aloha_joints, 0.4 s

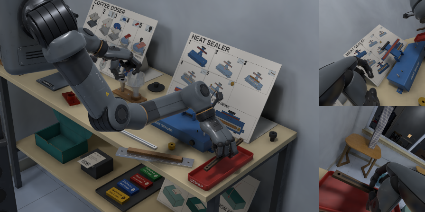R joints 20 13 -30 67 -18 -88 116, 582 -266 59, 12 -3 -99, 15 -99 5, 2, tips 17 32 107, 25 56 109, 6 45 63, -14 43 56. L joints 2 71 -60 128 -31 -48 95, 430 180 170, 30 -5 -95, -94 12 -31, 13, tips 18 -26 107, 26 -67 109, 6 -44 75, -13 -40 67. Torso joints 797. Base. Camera -170 -1378 1001, 37 79 -50, 91 -41 2
[0.036, 1.236, -1.045, 2.233, -0.535, -0.844, 1.658, 0.14, 0.018, -0.026, 0.107, 0.026, -0.067, 0.109, 0.006, -0.044, 0.075, -0.013, -0.040, 0.067, 0.352, 0.219, -0.522, 1.173, -0.315, -1.536, 2.020, 0.02, 0.017, 0.032, 0.107, 0.025, 0.056, 0.109, 0.006, 0.045, 0.063, -0.014, 0.043, 0.056, 0.797, 0.000, 0.000, 0.000]

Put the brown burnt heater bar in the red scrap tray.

[0.036, 1.234, -1.045, 2.231, -0.535, -0.844, 1.658, 0.13, 0.017, -0.025, 0.107, 0.026, -0.067, 0.109, 0.006, -0.044, 0.075, -0.013, -0.040, 0.066, 0.355, 0.219, -0.513, 1.160, -0.295, -1.524, 2.012, 0.00, 0.019, 0.039, 0.104, 0.024, 0.050, 0.105, 0.006, 0.045, 0.063, -0.013, 0.043, 0.056, 0.797, 0.000, 0.000, 0.000]
